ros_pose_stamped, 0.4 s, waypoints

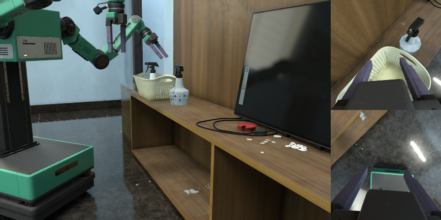R 443 83 708, 0 0 -100, 0 -100 0, 80. L 415 584 669, 66 3 -75, 0 -100 -5, 60. Camera 1111 -939 719, -40 89 -21, 91 41 0
right_pose: {position: {x: 0.4430, y: 0.0828, z: 0.7083}, orientation: {x: 1.000, y: 0.000, z: -0.001, w: 0.001}}
right_gripper: {position: 0.0800}
left_pose: {position: {x: 0.4149, y: 0.5838, z: 0.6686}, orientation: {x: -0.937, y: 0.010, z: -0.350, w: 0.022}}
left_gripper: {position: 0.0601}

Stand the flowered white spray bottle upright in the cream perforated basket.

right_pose: {position: {x: 0.4430, y: 0.0826, z: 0.7083}, orientation: {x: 1.000, y: 0.000, z: -0.001, w: 0.000}}
left_pose: {position: {x: 0.4614, y: 0.5494, z: 0.6671}, orientation: {x: -0.934, y: 0.153, z: -0.322, w: -0.031}}
